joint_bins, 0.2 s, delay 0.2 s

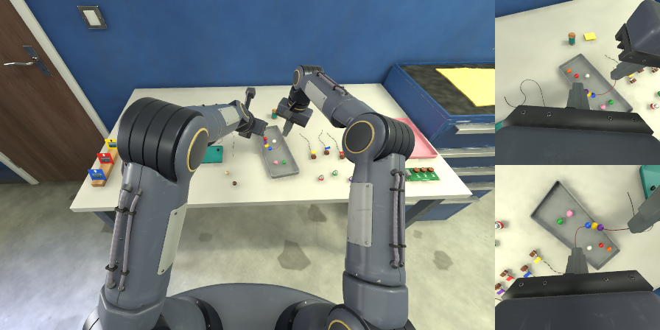R joints -7 58 4 43 -16 77 38, 665 -126 115, 7 15 -99, 43 89 16, 0. L joints -41 50 -34 82 42 17 136, 661 -20 139, 64 -33 -70, -46 -89 0, 0. Torso joints 493. Camera 51 1 653, 64 2 -76, 2 -100 0

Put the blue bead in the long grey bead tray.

128 129 128 126 128 129 127 0 128 129 127 127 128 129 129 0 128
